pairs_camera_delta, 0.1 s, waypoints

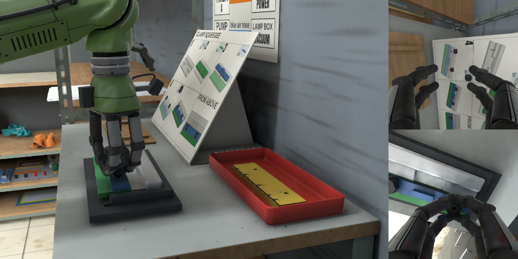R -127 59 679, 2 97 25, 60 19 -78, 0, tips 20 -2 146, 18 8 146, -18 4 145, -18 -3 146. L -147 -146 1107, 62 60 51, 70 -71 -3, 55, tips 18 35 146, 18 -35 147, -18 -35 146, -18 35 147. Base. Camera 1155, -2 -97 -25

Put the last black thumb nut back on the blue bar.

R: position x=+0 y=+1 z=+0 rotation rx=+0.6 ry=+35.1 rz=+9.1 thumb thumb_x=-2 thumb_y=+8 thumb_z=-5 index index_x=+0 index_y=-15 index_z=-7 middle middle_x=+0 middle_y=-11 middle_z=-6 ring ring_x=+0 ring_y=+13 ring_z=-7 | L: position x=+0 y=+0 z=+0 grip=-1 thumb thumb_x=+0 thumb_y=-1 thumb_z=+0 index index_x=+0 index_y=+1 index_z=+0 middle middle_x=+0 middle_y=+0 middle_z=+0 ring ring_x=+0 ring_y=+0 ring_z=+0 | base forward=-1 left=+0 turn_left=+0.0
